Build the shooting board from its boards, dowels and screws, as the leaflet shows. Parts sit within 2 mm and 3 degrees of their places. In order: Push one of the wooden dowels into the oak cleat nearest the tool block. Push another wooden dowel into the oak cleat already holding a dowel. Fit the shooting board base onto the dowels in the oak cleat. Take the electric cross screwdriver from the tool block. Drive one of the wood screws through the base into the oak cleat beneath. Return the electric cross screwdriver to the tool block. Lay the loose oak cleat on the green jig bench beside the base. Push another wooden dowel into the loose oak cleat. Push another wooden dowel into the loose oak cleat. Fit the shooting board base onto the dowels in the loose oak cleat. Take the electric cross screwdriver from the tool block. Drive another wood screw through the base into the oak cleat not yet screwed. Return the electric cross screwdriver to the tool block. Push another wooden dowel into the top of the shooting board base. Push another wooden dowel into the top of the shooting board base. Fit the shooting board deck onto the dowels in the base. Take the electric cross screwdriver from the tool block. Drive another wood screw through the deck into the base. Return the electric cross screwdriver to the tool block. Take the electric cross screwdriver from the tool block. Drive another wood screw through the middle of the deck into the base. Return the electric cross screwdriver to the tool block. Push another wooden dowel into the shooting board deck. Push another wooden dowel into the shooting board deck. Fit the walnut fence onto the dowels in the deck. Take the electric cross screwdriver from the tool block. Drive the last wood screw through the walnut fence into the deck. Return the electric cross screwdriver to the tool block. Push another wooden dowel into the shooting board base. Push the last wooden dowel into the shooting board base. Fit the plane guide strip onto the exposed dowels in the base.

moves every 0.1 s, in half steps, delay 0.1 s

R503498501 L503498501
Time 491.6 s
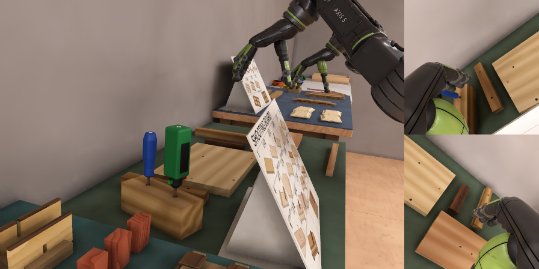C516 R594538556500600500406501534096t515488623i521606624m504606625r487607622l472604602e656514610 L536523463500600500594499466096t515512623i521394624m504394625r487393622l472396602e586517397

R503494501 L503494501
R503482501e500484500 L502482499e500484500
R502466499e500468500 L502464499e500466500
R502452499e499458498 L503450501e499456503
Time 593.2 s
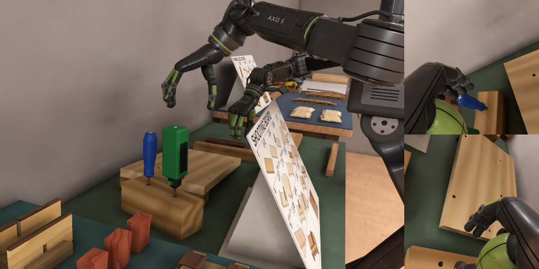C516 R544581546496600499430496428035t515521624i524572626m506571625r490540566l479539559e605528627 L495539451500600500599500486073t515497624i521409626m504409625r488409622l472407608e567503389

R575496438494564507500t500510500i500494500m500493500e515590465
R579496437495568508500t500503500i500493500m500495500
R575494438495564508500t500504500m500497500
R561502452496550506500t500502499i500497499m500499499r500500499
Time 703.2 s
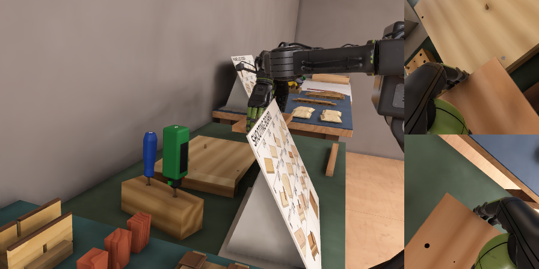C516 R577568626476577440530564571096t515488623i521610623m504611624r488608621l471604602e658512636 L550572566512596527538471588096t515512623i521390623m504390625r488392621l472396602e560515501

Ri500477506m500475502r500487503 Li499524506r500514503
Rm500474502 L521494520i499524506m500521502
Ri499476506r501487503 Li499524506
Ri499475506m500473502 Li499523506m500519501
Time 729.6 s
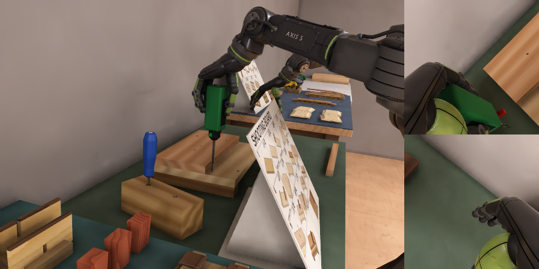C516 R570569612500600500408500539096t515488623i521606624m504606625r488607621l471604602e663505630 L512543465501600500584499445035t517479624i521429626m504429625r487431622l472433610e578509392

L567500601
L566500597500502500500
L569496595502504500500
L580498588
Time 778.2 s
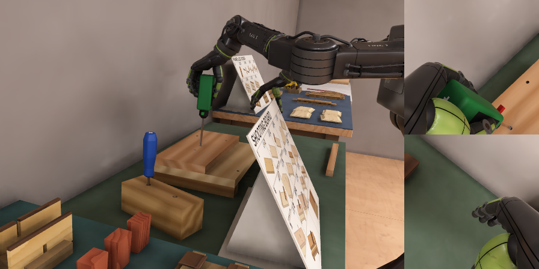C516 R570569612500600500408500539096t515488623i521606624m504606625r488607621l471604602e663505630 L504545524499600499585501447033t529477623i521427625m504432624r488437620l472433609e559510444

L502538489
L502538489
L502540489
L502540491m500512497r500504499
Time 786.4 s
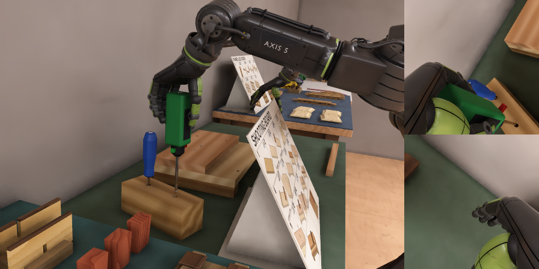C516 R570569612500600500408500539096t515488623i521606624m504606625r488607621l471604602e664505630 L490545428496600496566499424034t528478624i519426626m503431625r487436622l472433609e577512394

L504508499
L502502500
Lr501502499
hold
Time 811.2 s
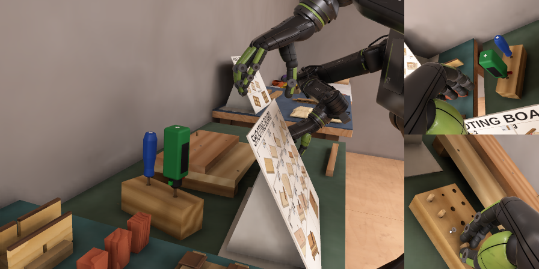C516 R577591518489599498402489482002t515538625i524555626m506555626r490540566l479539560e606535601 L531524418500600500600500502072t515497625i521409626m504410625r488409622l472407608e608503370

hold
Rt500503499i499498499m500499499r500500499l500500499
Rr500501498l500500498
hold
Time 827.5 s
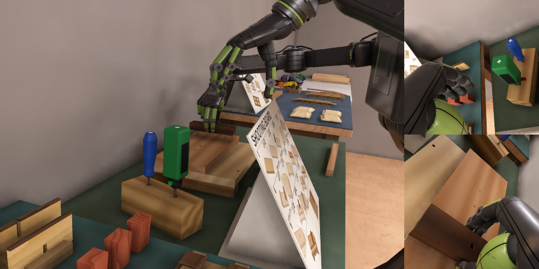C516 R514575545499600500465500406034t515520624i524569626m506569625r490543556l478542551e589518597 L520524412500600500600500502072t515497625i521409626m504410625r488408622l472407608e598503364

R503498504
R505498505
hold
R502498502
hold
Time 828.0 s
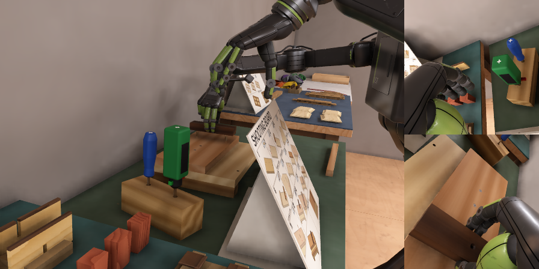C516 R514576546499600500465500406034t515520624i524569626m506569625r490543556l478542551e589518597 L520524412500600500600500502072t515497625i521409626m504410625r488409622l472407608e598503364

hold
R500502500
R500508498
R500510498
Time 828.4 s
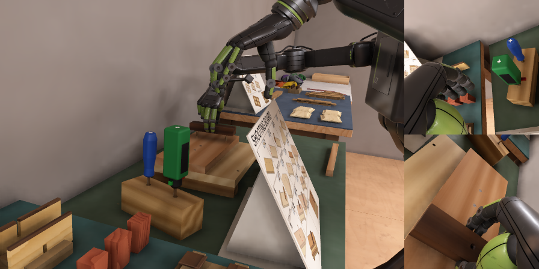C516 R514576545499600500465500406034t515520624i524569626m506569625r490543556l478542551e589518596 L520524412500600500600500502072t515497625i521409626m504410625r488409622l472407608e598503364

R502508500
R502506502
R502508502
R502510500e495498495
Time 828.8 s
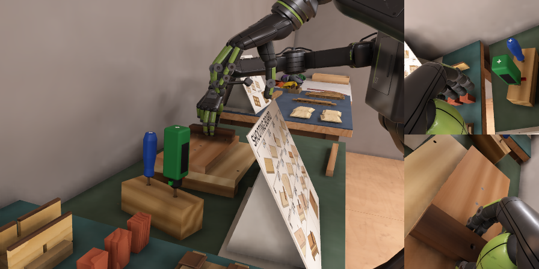C516 R513578545499600500465500406034t515520624i524569625m506569625r490543556l478542551e589519596 L520524412500600500600500502072t515497625i521409626m504410625r488408622l472407608e598503364

R502514500e497502494
R502514502e499506496
R502512502
R502502502
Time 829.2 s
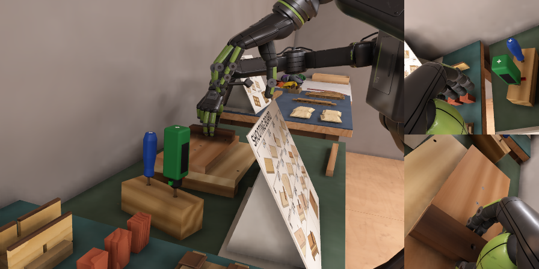C516 R513579545498600500465499406034t515519624i524568625m506568625r490543556l478542551e589519596 L520524412500600500600500502072t515497625i521409626m504410625r488409622l472407608e598503364

R502494502
R502492502
hold
hold
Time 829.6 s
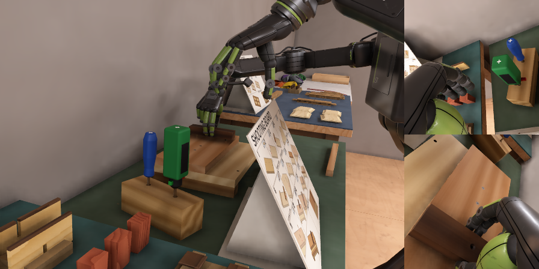C516 R513579545499600500465500406034t515519624i524568626m506569625r490543556l478542551e589519596 L519524412500600500600500502072t515497625i521409626m504410625r488408622l472407608e598503364

R502494502500500502500t502523494i498489497m500488495
R500494502t501508499i499496499m500496499
R500494502500500502500t500499500i500501500m500501500
Rt500497500i500503500m499503500
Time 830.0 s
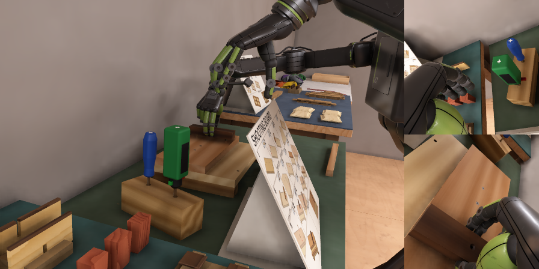C516 R513579545498600500465500406035t515519624i524569626m507569626r490543556l478542551e589519596 L520524412500600500600500502072t515497625i521409626m504410625r488409622l472407608e598503364

Rt499496500i500505500m500505500
R503496504t500488499i500516499m500515499r500498504l500498504
R504488501t500491500i500513500m500513500l500499503
R504474501t500496500i500508500m500508500r500498507l501498505
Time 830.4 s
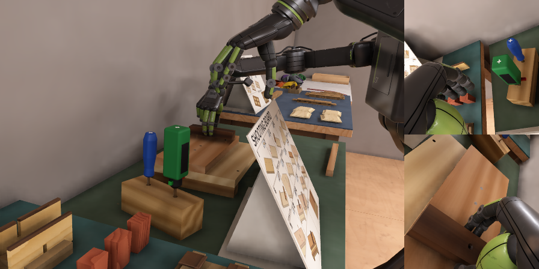C516 R513578545498600501465500406049t515513625i524577626m506577626r490542557l478541551e589518596 L520524412500600500600500502072t515497625i521409626m504410625r488408622l472407608e598503364

R504460501r500500504
R502454502r500500504l500500502
R502468502t500501500l500500502
Rr499500502
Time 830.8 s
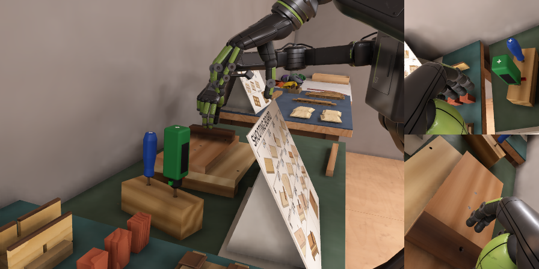C516 R513570545497600501465500406061t515509624i524585626m506584626r490541564l478540556e589515597 L520524412500600500600500502072t515497625i521409626m504410625r488409622l472407608e598503364

Rr500500502l500500502
Rl500500502
R506498497498502500500t500505500i500495500m500495500r500499501
R523496481492516502500
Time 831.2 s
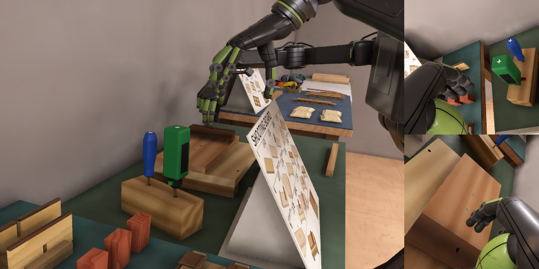C516 R513570545498600500465499406058t515510624i524584626m506583626r490541566l478539559e589515598 L520524412500600500600500502072t515497625i521409626m504410625r488409622l472407608e598503364

R538498464487532505500t500505500i500495500m500495500e536496538
R543512459485534505500t500501500i500499500m500499500e535496536
R536522467486528503500t501513498i499493499m500493498r500500499l501500499e527506523
R523524481492516500500t500502500i500498500m500499500r500501500l501500500e514514510
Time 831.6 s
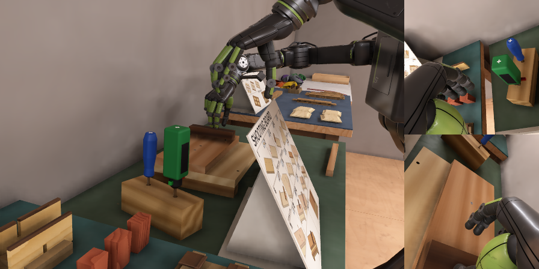C516 R520571538495600493447491416050t515514624i524579626m506579626r490540566l478539559e595514604 L520524412500600500600500502072t515497625i521409626m504410625r488408622l472407608e598503364

R509516494t501513498i499492499m500493498r500500499l500500499e504510501
R504518501t500495501i500502500m500502501r500500501l500500501e500508498
R504524501
R504528501t500493501m500504501
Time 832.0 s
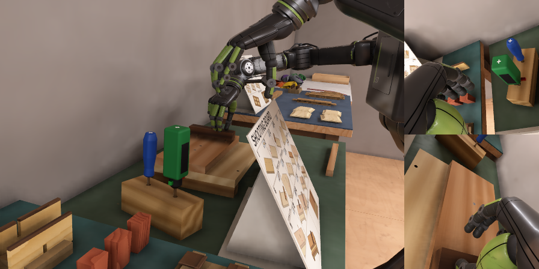C516 R522573536494599491443489419040t515520624i523575625m506575625r490540566l479539559e597515605 L520524412500600500600500502072t515497625i521409626m504410625r488409622l472407608e598503364

R507534503t500493501
R507538505t500493501
R509542506t501493501
R509546506500500498500t501492502
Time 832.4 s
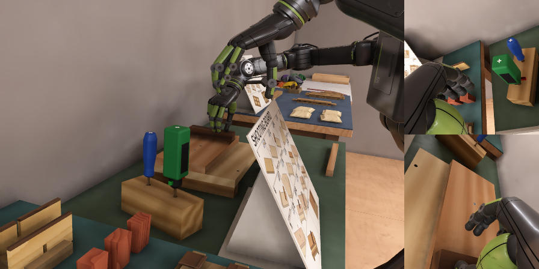C516 R522574536494599491443489419044t514518623i524577625m506578625r490540567l479539560e596515605 L520524412500600500600500502072t515497625i521409626m504410625r488409622l472407608e597503364

R509548506
R509546506500498498500t501491502
Rt501490502
Rt502489502
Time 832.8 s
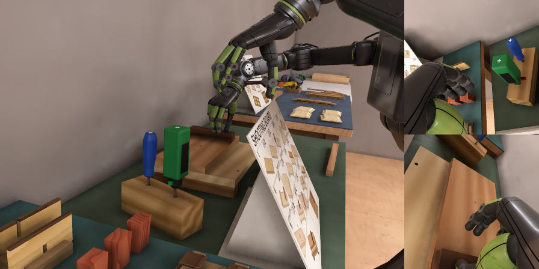C516 R522574536494600492442490419043t514520624i524577625m506578625r490540567l479539560e596515604 L521524412500600500600500502072t515497625i521409626m504410625r488409622l472407608e597503364

Rt502488502
Rt502488501
Rt502487501
R509544506t502487501
R507528505t502486501
R501508506
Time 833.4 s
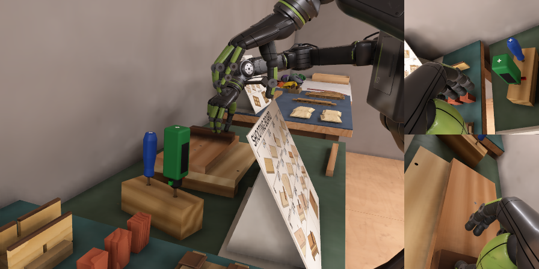C516 R522574536495600493443491419044t514518624i524577625m506578625r490540567l479539560e596515604 L520524412500600500600500502072t515497625i521409626m504410625r488409622l472407608e597503364

R476482515498500500500t503486501
R448460524t502488501
R424462529t499502500
R415484533496498503500t498509499e451504448
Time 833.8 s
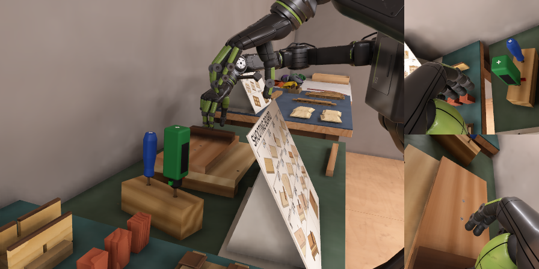C516 R511569540495600492442491419057t517505625i524577625m506578625r490540567l479539560e591515600 L520524412500600500600500502072t515497625i521409626m504410625r488408622l472407608e597503364

R421506532t498510499
R434516527
R463524517t500503500
R485522509
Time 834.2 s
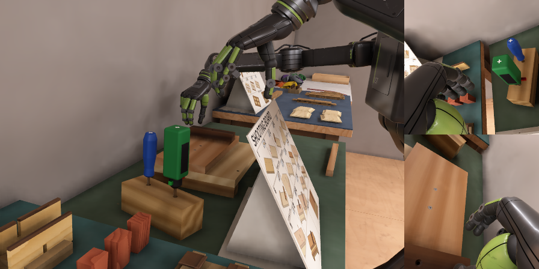C516 R497571545495599490443489418048t515515624i524577625m506578625r490540567l479539560e584517591 L520524412500600500600500502072t515497625i521409626m504410625r488409622l472407608e598503364

R497516507
R503514504
R505518503t499500500
R505524503
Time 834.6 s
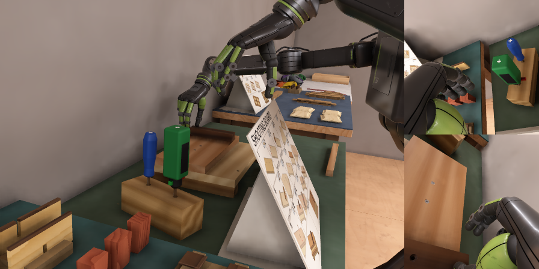C516 R496574546494599491443489419046t516516624i524577625m506578625r490540567l479539560e583519588 L520524412500600500600500502072t515497625i521409626m504410625r488409622l472407608e598503364

R505530503500500498500t499499500
R507534503
R507540503500500498500
R507546503
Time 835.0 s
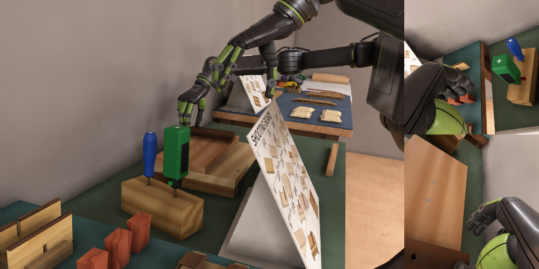C516 R496574546495599491443490419046t515517623i524577625m506578625r490540567l479539560e582519587 L520524412500600500600500502072t515497625i521409626m504410625r488409622l472407608e597503364

R507548503t499498501
R507550503
R507550503t499497502
hold
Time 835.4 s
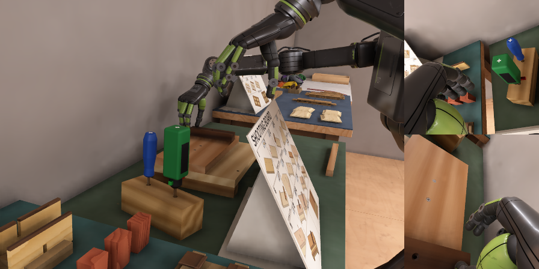C516 R496575546495600492442491419045t515518623i524577625m506578625r490540567l479539560e582519586 L521524412500600500600500502072t515497625i521409626m504410625r488409622l472407608e597503364

R507550503498498500500t500496502
Rt500496502
hold
Rt500495502
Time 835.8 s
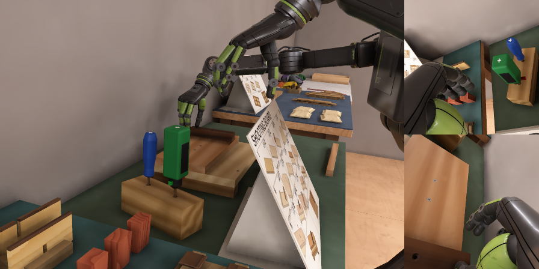C516 R496574546495600493443492419045t514517624i524577625m506578625r490540567l479539560e582519586 L521524412500600500600500502072t515497625i521409626m504410625r488408622l472407608e597503364

R505548505
R505532505t501495502
R508512500498500500500t501494502
R529486492
R555462481496500503500t502493501e538474562
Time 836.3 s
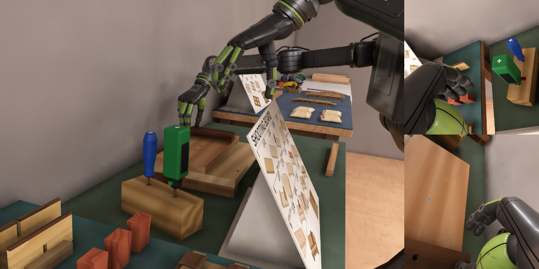C516 R497574545496600494443493418046t513516626i524577625m506578625r490540567l479539560e582519587 L520524412500600500600500502072t515497625i521409626m504410625r488409622l472407608e597503364

R582458472495500505500t501499499e550472572
R599478465t500503499e555484565
R590504468496500501500t500504499e543498545
R568518475496498501500e530500529
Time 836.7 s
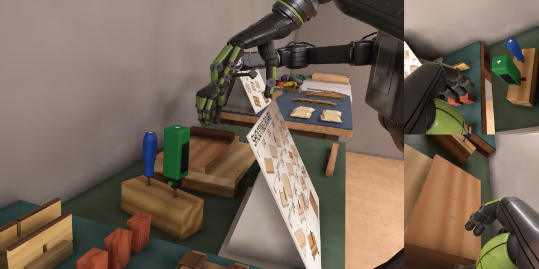C516 R514569539494600492443490419049t515514625i524577625m506578625r490540567l479539560e592514601 L520523412500600500600500502072t515497625i521409626m504410625r488409622l472407608e598503364

R542524484t500501499
R521522494
R510520498
R506516501
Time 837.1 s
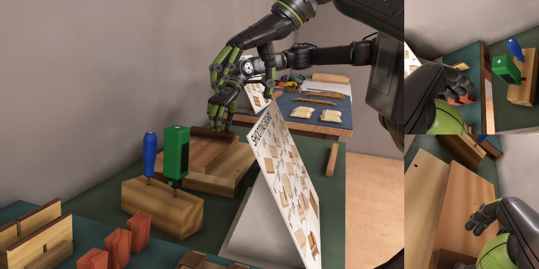C516 R522574536494599491443489418047t515515624i524577625m506578625r490540567l479539560e597515605 L520524412500600500600500502072t515497625i521409626m504410625r488409622l472407608e598503364

R505518503500500498500
R505524503
R505528503t500500501
R507534503
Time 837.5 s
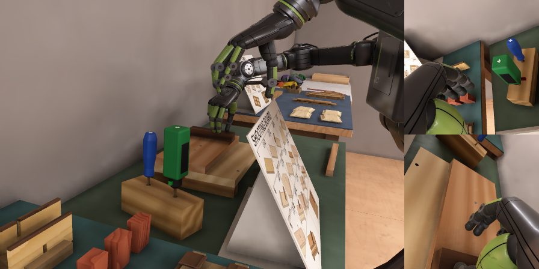C516 R522574536495599491443490419046t515516624i524577625m506578625r490540567l479539560e596515605 L520524412500600500600500502072t515497625i521409626m504410625r488409622l472407608e598503364

R507540503
R507546503
R507550503500498498500
R507552505
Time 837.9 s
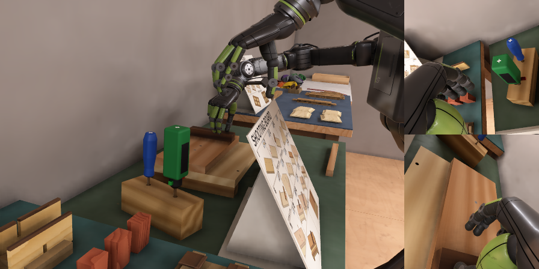C516 R522574536495600492443490419046t515516624i524577625m506578625r490540567l479539560e596515604 L521524412500600500600500502072t515497625i521409626m504410625r488409622l472407608e597503364

R507552505t500499502
R507552505
Rt500498502
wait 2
R507534503
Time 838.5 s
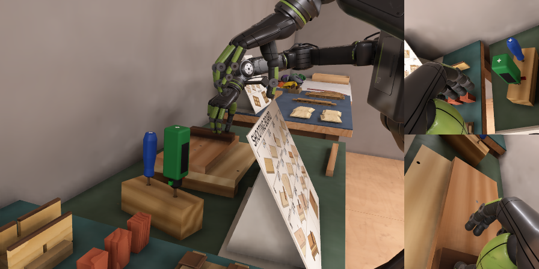C516 R522574536496600493443492418046t515517624i524577625m506578625r490540567l479539560e595515604 L521524412500600500600500502072t515497625i521409626m504410625r488409622l472407608e597503364

R501514504498500500500t500497501
R474486511
R445460521
R422458529495500505500t500499500e467498468
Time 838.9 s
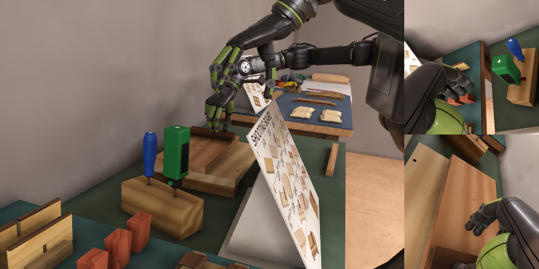C516 R518573538497600494443493418048t515515625i524577625m506578625r490540567l479539560e595515603 L520524412500600500600500502072t515497625i521409626m504410625r488409622l472407608e597503364

R415478533t500501499e456506451
R423504531496500503500e455516444
R436516527496500503500e461520444
R461522518
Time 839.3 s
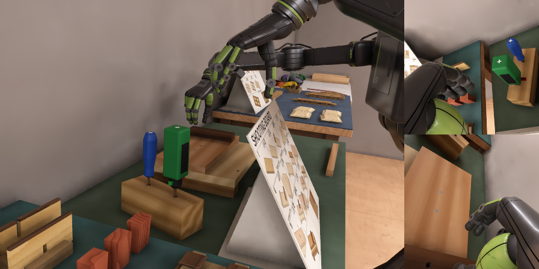C516 R500570544495599491443490419047t515516625i524577625m506578625r490540567l479539560e586516594 L520524412500600500600500502072t515497625i521409626m504410625r488409622l472407608e598503364

R483522509
R497518505
R503514504500500500500
R504516501
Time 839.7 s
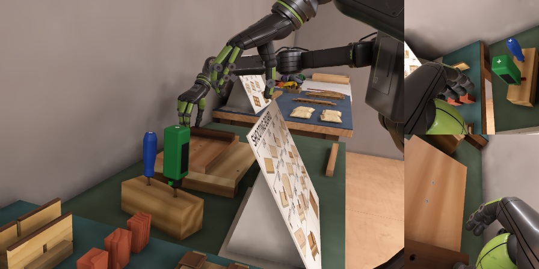C516 R496574546494599490443489419047t516516624i524577625m506578625r490540567l479539560e583519588 L520524412500600500600500502072t515497625i521409626m504410625r488408622l472407608e598503364

R504524501
R505530503
R507536503
R507542503500500498500
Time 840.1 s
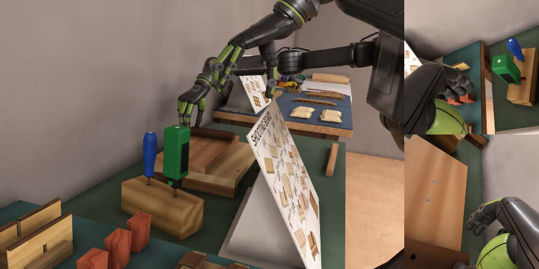C516 R496575546494599491443490419046t515516624i524577625m506578625r490540567l479539560e582519587 L520524412500600500600500502072t515497625i521409626m504410625r488408622l472407608e597503364

R507548503
R507550503
R507554503t500499502
hold
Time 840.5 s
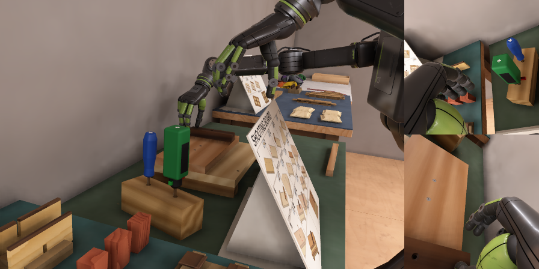C516 R496575546495600492442491419045t515517623i524577625m506578625r490540567l479539560e582520586 L521524412500600500600500502072t515497625i521409626m504410625r488409622l472407608e597503364

Rt500498502
hold
Rt501497502
Rt501496502
R507554503
R507552503
R507536503498498500500
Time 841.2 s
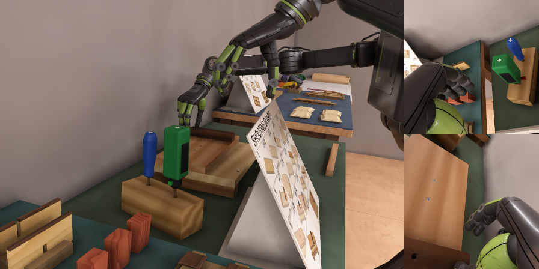C516 R496575546496600493442491419045t515517624i524577625m506578625r490540567l479539560e581519586 L521524412500600500600500502072t515497625i521409626m504410625r488409622l472407608e597503364

R508516500t501496502
R527486493e524488540
R553460482t502495501
R582456470495502505500
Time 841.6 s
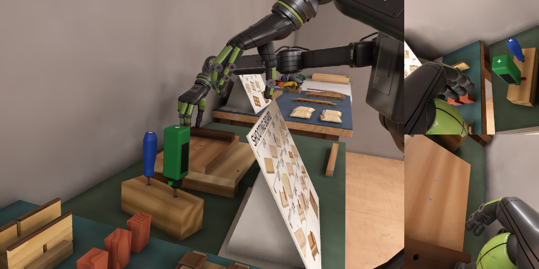C516 R498574545497600494443493418048t515515626i524577625m506578625r490540567l479539560e583518589 L519524412500600500600500502072t515497625i521409626m504410625r488408622l472407608e597503364

R599476465495500505500t500502499
R590502468t499503498
R570518474e530498529
R542524484
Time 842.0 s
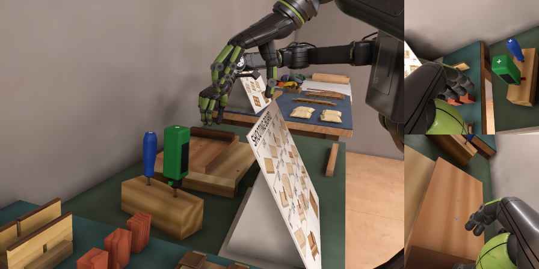C516 R516569539494599491443489419047t516515625i524577625m506578625r490540567l479539560e594514603 L520523412500600500600500502072t515497625i521409626m504410625r488409622l472407608e598503364

R521522492
R512520498
R508514500
R505514503
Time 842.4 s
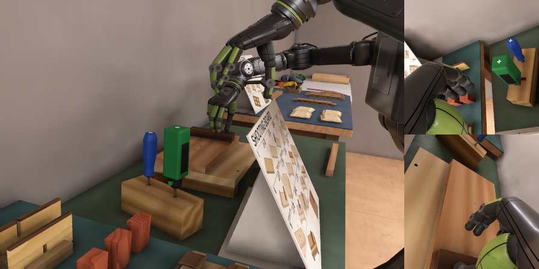C516 R522574536494599491443489419046t515516624i524577625m506578625r490540567l479539560e597515605 L520524412500600500600500502072t515497625i521409626m504410625r488408622l472407608e598503364

R505520503
R505526503
R505532503500498498500t501498501
R505538503
